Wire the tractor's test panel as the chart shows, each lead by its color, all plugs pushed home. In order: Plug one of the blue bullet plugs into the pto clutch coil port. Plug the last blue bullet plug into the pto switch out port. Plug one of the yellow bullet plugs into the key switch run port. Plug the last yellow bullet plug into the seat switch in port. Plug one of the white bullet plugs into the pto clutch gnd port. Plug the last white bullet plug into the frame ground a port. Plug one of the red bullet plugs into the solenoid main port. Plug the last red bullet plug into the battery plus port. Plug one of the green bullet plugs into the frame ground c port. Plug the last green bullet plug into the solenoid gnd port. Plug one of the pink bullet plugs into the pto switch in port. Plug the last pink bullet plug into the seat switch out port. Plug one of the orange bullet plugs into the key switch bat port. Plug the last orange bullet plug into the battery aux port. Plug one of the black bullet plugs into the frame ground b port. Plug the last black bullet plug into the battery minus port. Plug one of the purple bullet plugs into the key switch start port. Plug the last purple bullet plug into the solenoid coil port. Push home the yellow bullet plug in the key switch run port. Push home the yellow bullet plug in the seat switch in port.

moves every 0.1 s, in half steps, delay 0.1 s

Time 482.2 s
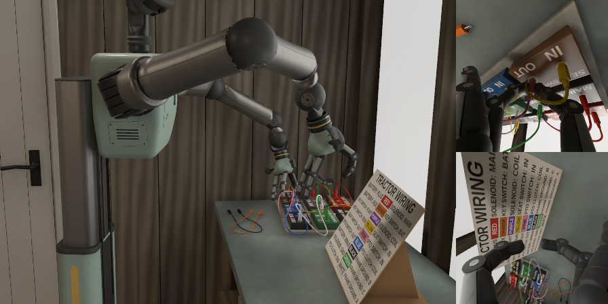C511 R571574561537593506410537476022t500480629i523602629m500519631r477602629e509492494 L562633731521592468569509572004t500511644i523413641m500489647r477422645e482526736

hold
hold
Lt500477487i500497498m500538475r500497499
L496494498t500488494i500492494m500522488r500488493
Lt500502500i500487490m500502498r500481488
Lt500507501m500494500r500485491
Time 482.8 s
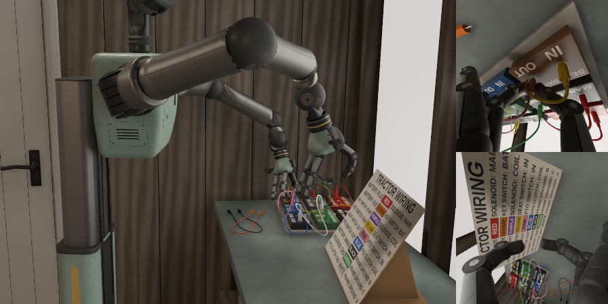C511 R571574561537593506410537476022t500480629i523602629m500519631r477602629e509492494 L562633731521592468569508572005t500512644i523410639m500489647r477416642e482526736

Lt500508501i500490492m500493500r500487491
Lt500507501i500493494m500493500r500491493
Lt500503501i500496496m500497500
hold
Lt500499500m500501500
